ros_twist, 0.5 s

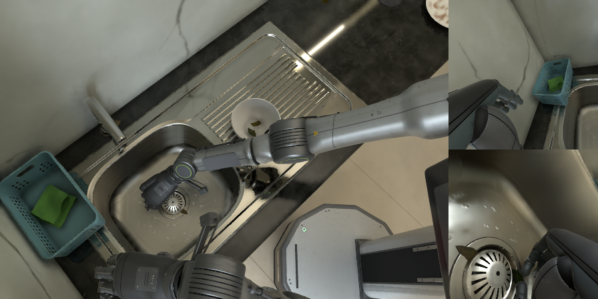R 797 -189 7, 23 -17 -96, 67 75 3, 4, tips 22 36 126, 22 64 128, 7 51 88, -12 48 78, -25 47 70. L 723 54 490, 9 -3 -100, -100 1 -9, 114, tips 18 13 147, 25 -124 148, 5 -124 149, -15 -125 145, -33 -123 122. Camera 599 69 1201, -2 -35 -94, -100 -4 4

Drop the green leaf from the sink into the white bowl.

right_twist: {linear: {x: 0.001, y: 0.000, z: 0.022}, angular: {x: 0.00, y: 0.06, z: 0.00}}
right_gripper: {position: 0.000}
right_thumb: {thumb_x: 0.001, thumb_y: 0.006, thumb_z: -0.001}
right_index: {index_x: 0.000, index_y: -0.007, index_z: -0.004}
right_middle: {middle_x: 0.000, middle_y: 0.000, middle_z: -0.014}
right_ring: {ring_x: 0.000, ring_y: 0.000, ring_z: -0.012}
right_little: {little_x: 0.001, little_y: 0.002, little_z: -0.009}
left_twist: {linear: {x: 0.001, y: 0.000, z: -0.001}, angular: {x: 0.00, y: 0.00, z: 0.00}}
left_gripper: {position: 0.114}
left_thumb: {thumb_x: 0.000, thumb_y: 0.000, thumb_z: 0.000}
left_index: {index_x: 0.000, index_y: 0.000, index_z: 0.000}
left_middle: {middle_x: 0.000, middle_y: 0.000, middle_z: 0.000}
left_ring: {ring_x: 0.000, ring_y: 0.000, ring_z: 0.000}
left_little: {little_x: 0.000, little_y: 0.000, little_z: 0.000}
